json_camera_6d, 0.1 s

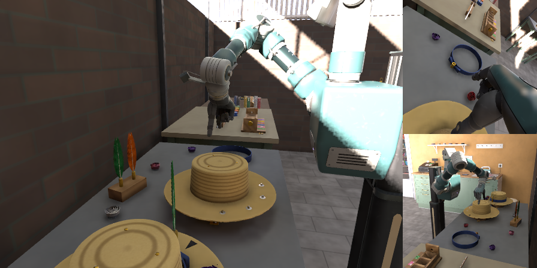R 47 -16 852, -8 96 28, 35 -24 91, 72, tips 15 -12 123, 15 106 124, 6 44 75, -10 40 66, -22 39 60. Base. Camera 433, 0 -96 -28
{"arm": {"position": [0.047, -0.016, 0.852], "rotation": [-0.935, -0.169, 0.312, 0.346, -0.238, 0.908], "gripper": 0.072, "thumb": [0.015, -0.012, 0.123], "index": [0.015, 0.106, 0.124], "middle": [0.006, 0.044, 0.075], "ring": [-0.010, 0.040, 0.066], "little": [-0.022, 0.039, 0.060]}, "base": [0.000, 0.000, 0.000]}

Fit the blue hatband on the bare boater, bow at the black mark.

{"arm": {"position": [0.053, -0.007, 0.863], "rotation": [-0.864, -0.219, 0.453, 0.495, -0.217, 0.841], "gripper": 0.072, "thumb": [0.015, -0.012, 0.123], "index": [0.015, 0.106, 0.124], "middle": [0.006, 0.044, 0.075], "ring": [-0.010, 0.041, 0.067], "little": [-0.021, 0.039, 0.060]}, "base": [0.000, 0.000, 0.000]}
